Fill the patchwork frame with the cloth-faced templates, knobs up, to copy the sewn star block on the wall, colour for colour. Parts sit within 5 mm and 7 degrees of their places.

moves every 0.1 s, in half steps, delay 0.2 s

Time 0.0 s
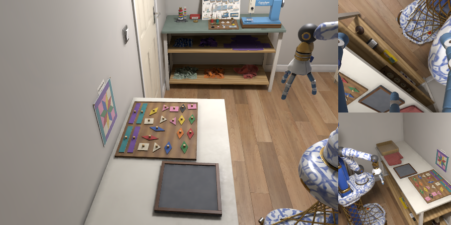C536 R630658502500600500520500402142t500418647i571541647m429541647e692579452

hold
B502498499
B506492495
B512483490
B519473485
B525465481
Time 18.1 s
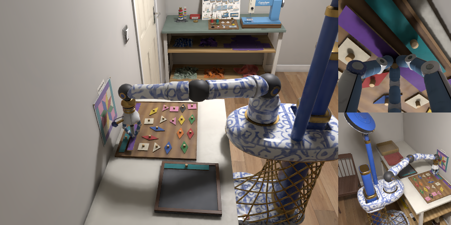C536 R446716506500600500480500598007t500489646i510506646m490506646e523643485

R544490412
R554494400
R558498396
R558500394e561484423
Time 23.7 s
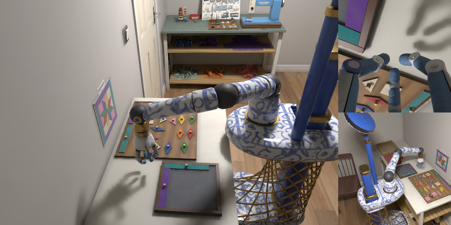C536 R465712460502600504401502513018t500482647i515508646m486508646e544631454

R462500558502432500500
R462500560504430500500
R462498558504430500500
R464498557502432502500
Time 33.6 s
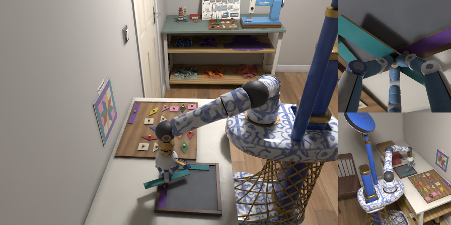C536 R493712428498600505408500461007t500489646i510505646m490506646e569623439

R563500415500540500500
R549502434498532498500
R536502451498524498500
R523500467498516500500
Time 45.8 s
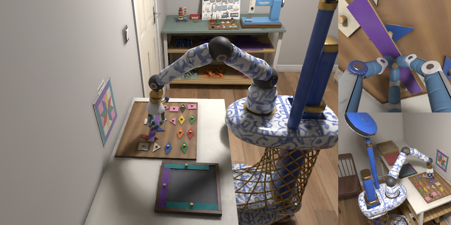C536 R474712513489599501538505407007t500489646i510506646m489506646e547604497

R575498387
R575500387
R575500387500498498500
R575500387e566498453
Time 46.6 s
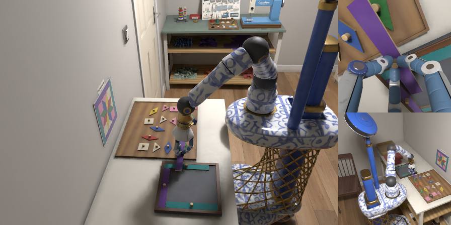C536 R507712465490600501539505408007t500489646i510506646m489506646e574598475

R576500389t500507497i491494495m511493494
R570502397
R562504409
R547506428500498498500
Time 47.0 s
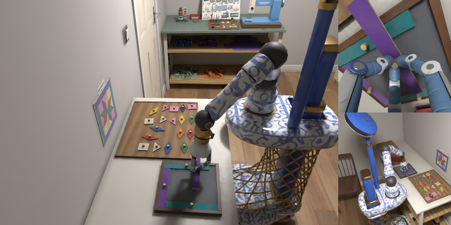C536 R522712441491600501540504408007t500489646i510506646m489506646e587600467

R536506447
R523506467
R513504481
hold
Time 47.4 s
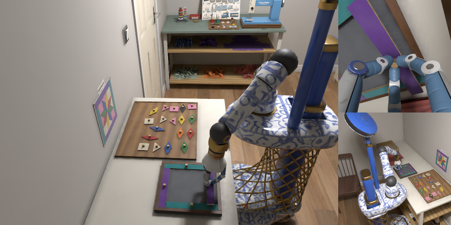C536 R533713425491600501540505409007t500489647i510506646m489506646e594605462

R500500498
hold
hold
R500510504498500502500
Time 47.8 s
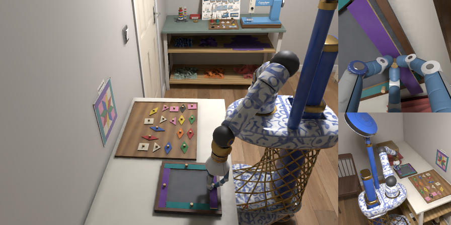C536 R535714423492600501540504409007t500489647i510506646m489506646e595605461

R500520504498500504500e510508494
R500520504496500504500
R500516502496500502500
R500510502496502502500
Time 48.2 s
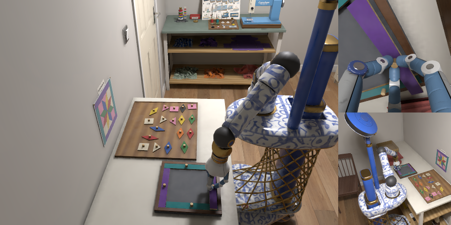C536 R535716423490599500540504409007t500489647i510506646m489506646e595606460

R500508500
R502506502500504500500
R504502504500506500500
R504500512
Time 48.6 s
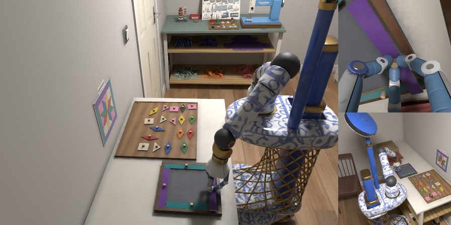C536 R535719423489599498539503408007t500489647i510506646m489506646e595607460

R503498520
R501500530
R503500534502498498500
R503500528
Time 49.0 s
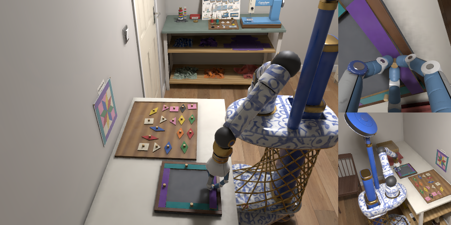C536 R535719427488599498537502407007t500489647i510506646m489506646e595605461

R501502518502498500500
R500504508504498500500
R500506502508498500500
R502506500506498500500
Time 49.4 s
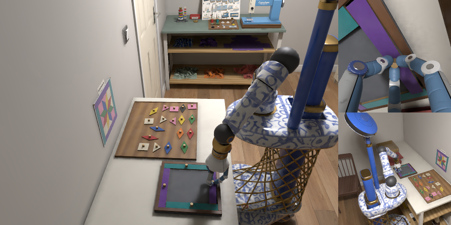C536 R536719431489599499539503408007t500489646i510506646m489506646e595603463

R504508500504496500500
hold
hold
R500504502
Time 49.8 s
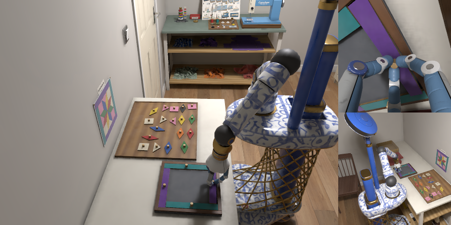C536 R536719431489599502540506409007t500489647i509506645m489505646e596604462

R500502502
R500500502
hold
R500502502
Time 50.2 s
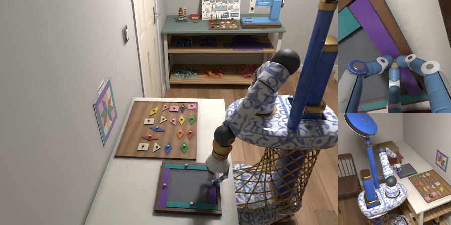C536 R536719431489599502541506409007t500489647i509506645m489506646e596604462

R502504500502500500500
R502504500504498500500
R500504498504498500500
R502504498504498500500
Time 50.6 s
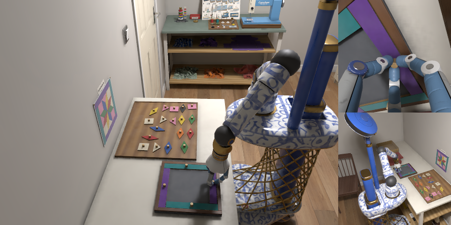C536 R536720432489599504541508409007t500489647i510506646m489506646e596605461

hold
R502504498502498500500
hold
hold
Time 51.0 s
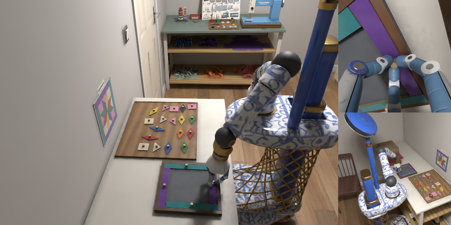C536 R536720432489599505542509410007t500488647i509505645m489505646e596606461

R502504500500498500500
Rt499507497i494496496m508496496
R502504498t500502499i498499499m503498499
Rt500499500i501500500m500501500
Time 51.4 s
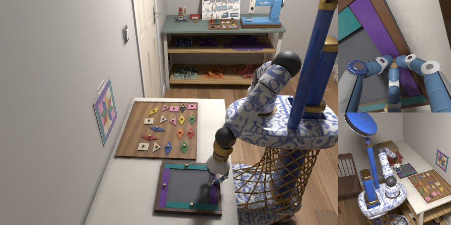C536 R536720432489599506543510410007t500488647i509505645m489505646e596606461

Rt500499500i501501500m499501500
R502504500t500499499i502502500m498502500
Rt500498499i503502500m498502500
Rt500497500i504503501m497503501
Rt500497500i504503501m496503501
Ri504503502m496504501
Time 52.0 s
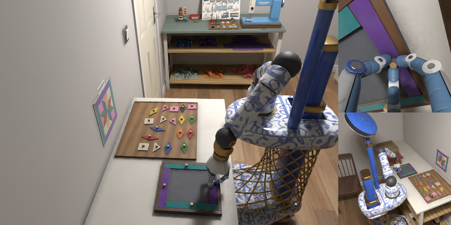C536 R537720431489599506543510410011t500485647i511505644m487505645e596606461

Rt500499500i504503502
Ri504504502m497503501
Rt500501500i505504502m497503501
R502498500
R502492500
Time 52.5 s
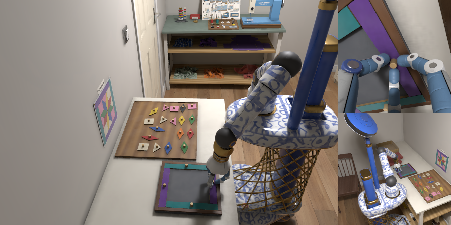C536 R537720431489599506543510410016t500482647i512507644m485508646e596606461

R500482500i504503502m500500501e508494504
R498474504t500499500i500500501m502498500e508490508
R494470508i498499500m502499500e504484512
R487474527e495478516
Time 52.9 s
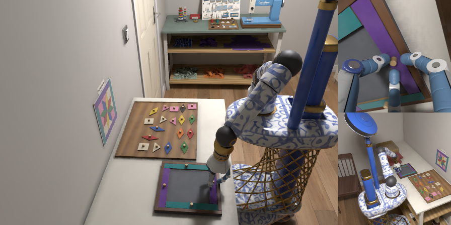C536 R537718431489599506543510410021t500483647i517510646m483509647e597605461

R476478549500500498500i499499500e485474523
R461484576498502498500e469472531
R450490598498504496500e457470538
R445496614e448472540
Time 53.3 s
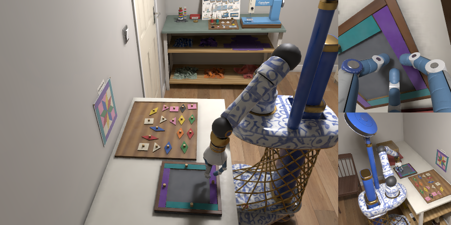C536 R532712441490599505543509410019t500482647i515509646m484509646e594599467

R443500622500502496500e442476542
R441500624500504496500e438482545
R439498625e436486545
R439500625500504498500e436490547
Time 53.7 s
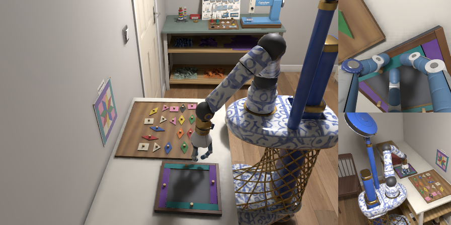C536 R520712466493600504541506409019t500482647i515509647m484509646e582594476

R439500623500504498500e436496547
R439500623500504496500e436502549
R441498624e436506549
R441500624498504498500e436512551
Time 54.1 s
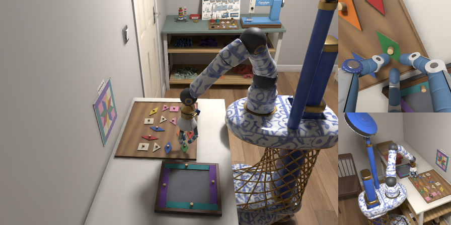C536 R509712489495600503539505408019t500482647i515509647m485509646e572592484

R439500623498504498500e436516553
R441500624500504496500e436522555
R443500622500502498500e438526557
R446500612498502498500e442528554
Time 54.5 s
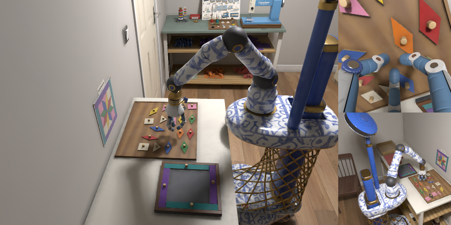C536 R497712515498600501537502407019t500482647i515509647m485509646e558595495

R452502598
R461506578500502500500
R472508559500502500500
R483506537500502500500
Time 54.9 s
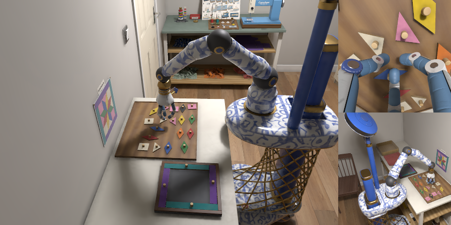C536 R485713539500600500536500407019t500482647i515509647m485509646e543602509

R489502520
R496500508
hold
R500500500
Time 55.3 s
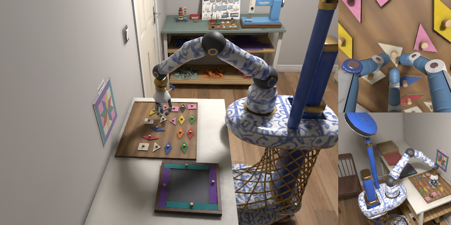C536 R483714545500600500535500406019t500482647i515509647m485509646e541604513

hold
R500502500
R500512498
R500524498
R500528498
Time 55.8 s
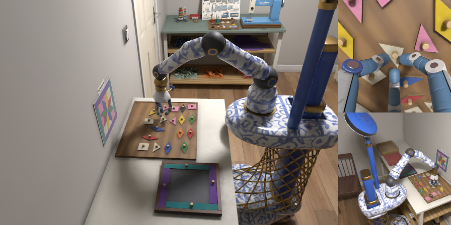C536 R483715545500600500535500406019t500482647i515509647m485509646e540605513

R500526500t500503500i498499500m502499500
R500522500t500505500i496497500m504498500
R500514500t500505500m504498500e494512494
Rt500505500i496497500m504498500
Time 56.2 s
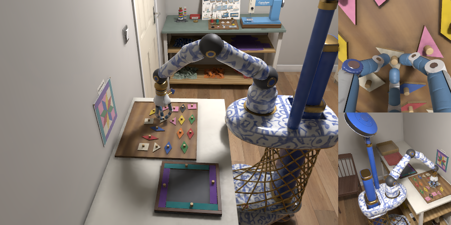C536 R482720545500600500535500406016t500485647i514508647m486508647e538607513

Rt500505500i495498500m504498500
R500500500t500501500i499500500m502499500
Rt500503498i495497497m504497497
Rt500506496i492495495m509495495
Rt500509495i489493493m511494493
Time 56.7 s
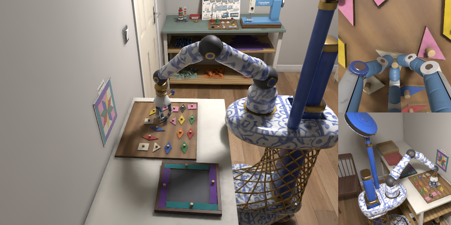C536 R482721545500600500535500406009t500488648i511506647m488507647e538608513

hold
R500490500
R500482500
R502474498500502500500
